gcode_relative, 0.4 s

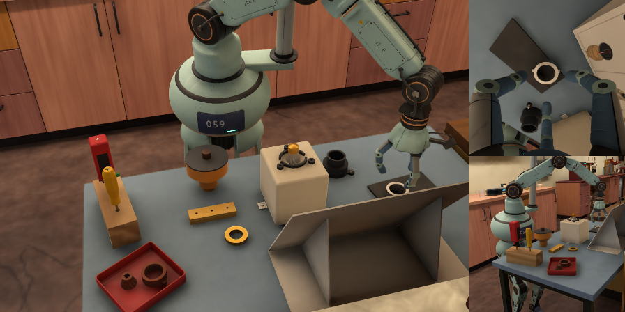R 390 449 86, 0 -1 -100, 57 -82 1, 70, tips 0 -43 147, 37 21 146, -37 21 146. Base. Camera 1325 11 886, -79 2 -61, 4 100 -3

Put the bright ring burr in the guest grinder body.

G91 G1 X0.1 Y2.8 Z-14.0 A0.0 B0.0 C0.0 S69.9
